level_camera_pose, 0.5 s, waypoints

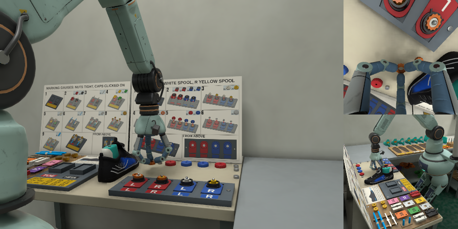R -69 226 810, 1 100 0, -97 1 26, 17, tips 0 -16 132, 15 8 132, -14 9 132. Base. Camera 265, 0 10 100, 100 4 0
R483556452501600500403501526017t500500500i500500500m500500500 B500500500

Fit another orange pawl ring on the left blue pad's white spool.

R500552428501600500403501526002t500504497i493497496m506496496
